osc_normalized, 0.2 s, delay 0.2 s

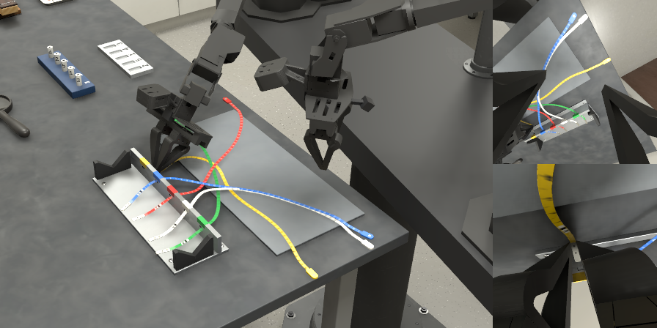R 537 17 16, 58 19 -79, -31 95 0, 6. L 343 295 179, 1 -1 -100, 62 79 0, 65. Camera 842 1137 859, -32 -74 -59, -92 39 1

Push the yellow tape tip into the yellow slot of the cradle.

[0.003, 0.001, -0.001, 0.000, 0.000, 0.000, 0.83, 0.000, 0.000, 0.000, 0.000, 0.000, 0.000, -0.98]
